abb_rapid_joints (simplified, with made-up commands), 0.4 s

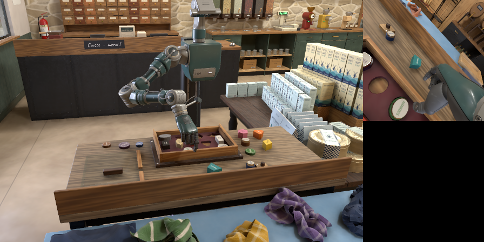R joints 41 52 -40 104 50 -69 25, 579 -218 89, -1 1 -100, 98 21 -1, 41, tips 15 8 125, 15 85 126, 6 43 74, -10 41 65, -21 39 59. Torso joints 742. Base. Camera 1646 -576 699, -88 26 -40, 28 96 1
MoveAbsJ [40.7,51.8,-40.3,103.6,49.6,-68.8,25.0], v10, fine, tool0;
g_MoveTo 40.8;
Set_thumb [15.0,8.3,124.6];
Set_index [15.0,84.8,125.6];
Set_middle [6.3,43.4,73.9];
Set_ring [-10.0,40.7,65.1];
Set_little [-21.4,39.0,59.3];
Set_torso [742.3];
Set_base [0.0,0.0,0.0];

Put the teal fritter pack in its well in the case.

MoveAbsJ [51.4,37.9,-44.6,83.3,53.6,-66.4,6.7], v300, fine, tool0;
g_MoveTo 40.6;
Set_thumb [15.0,8.2,124.6];
Set_index [14.9,84.7,125.6];
Set_middle [6.3,43.4,74.0];
Set_ring [-10.0,40.8,65.9];
Set_little [-21.2,39.0,59.3];
Set_base [0.0,0.1,0.0];
